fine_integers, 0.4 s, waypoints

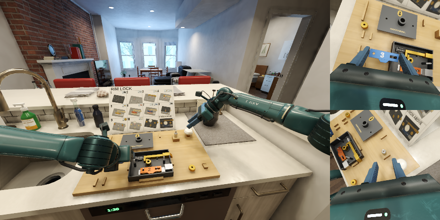R 619 -202 1047, 25 61 -76, 92 -39 0, 39. L 479 116 1006, 66 0 -75, 0 -100 0, 83. Base. Camera 121 -12 1358, 90 -11 -41, -13 -99 0
61934,-20243,104693,-21867,-14521,-8121,3936,47901,11585,100607,29389,58,11070,8294,0,0,0

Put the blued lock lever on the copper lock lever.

61928,-20249,104702,-21862,-14520,-8126,3936,45856,2131,100948,29393,151,11092,7347,12,-13,0
